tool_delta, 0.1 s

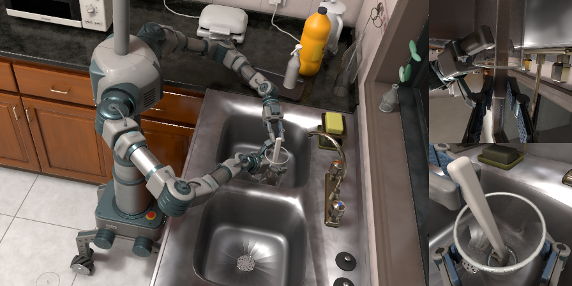R 347 1319 1170, 77 42 48, 54 -1 -84, 89. L 339 1248 1213, 13 27 -95, 99 2 14, 21. Base. Camera 1325, 6 73 69, 100 -8 0

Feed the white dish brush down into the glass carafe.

R500500500500500500490 L504500502500500500479 B500500500
